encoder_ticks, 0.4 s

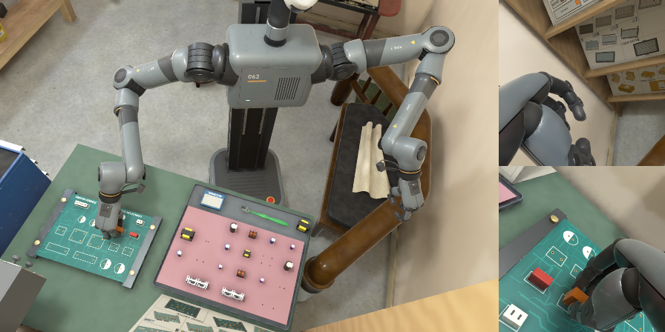R joints -23 60 8 111 39 -54 35, 461 -531 50, 0 -1 -100, 94 -34 0, 9, tips 17 34 123, 25 60 124, 6 59 125, -14 42 57. L joints -8 110 -11 130 53 -45 76, 512 378 183, 1 0 -100, -97 -26 -1, 11, tips 17 -28 107, 26 -65 109, 6 -44 75, -13 -40 66. Torso joints 657. Base. Camera 863 -225 1164, -48 13 -87, 11 99 8
1791,2729,2136,3310,2490,1437,2445,9,17,34,123,25,60,124,6,59,125,-14,42,57,1961,3304,1926,3528,2654,1533,2916,11,17,-28,107,26,-65,109,6,-44,75,-13,-40,66,657,0,0,2048

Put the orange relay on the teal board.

1785,2729,2133,3306,2492,1462,2420,0,18,50,118,24,54,122,6,49,120,-13,42,57,1960,3306,1926,3528,2654,1534,2917,11,17,-28,108,26,-66,109,6,-44,75,-13,-40,66,657,0,0,2048
